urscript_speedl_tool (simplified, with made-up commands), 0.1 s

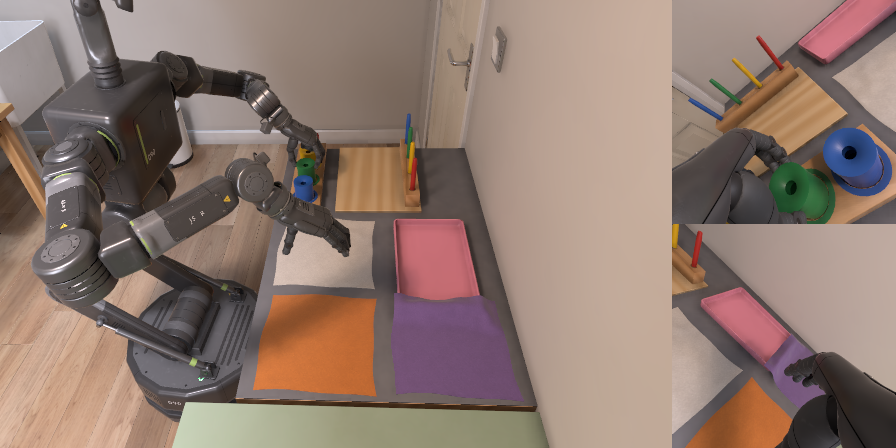R -68 679 688, 0 100 0, 99 0 12, 96, tips 15 -12 123, 21 106 124, 4 106 125, -13 107 122, -28 104 102. L -119 802 1173, -1 100 -1, -100 0 4, 47, tips 15 -14 124, 24 -77 125, 6 -76 125, -10 -42 56, -22 -42 51. Base. Camera 891, -2 67 74, 100 4 0

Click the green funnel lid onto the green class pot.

right: speedl(in_tool([0.000, 0.000, 0.000, 0.00, 0.00, 0.00]), a=5)
right: rq_move(0)
right: set_thumb([0.000, 0.000, 0.000])
right: set_index([0.000, 0.000, 0.000])
right: set_middle([0.000, 0.000, 0.000])
right: set_ring([0.000, 0.000, 0.000])
right: set_little([0.000, 0.000, 0.000])
left: speedl(in_tool([-0.003, -0.003, 0.025, 0.00, 0.00, 0.00]), a=5)
left: rq_move(168)
left: set_thumb([0.000, 0.000, 0.000])
left: set_index([0.000, 0.000, 0.000])
left: set_middle([0.000, 0.000, 0.000])
left: set_ring([0.000, 0.000, 0.000])
left: set_little([0.000, 0.000, 0.000])
set_base([0.000, 0.000, 0.00])
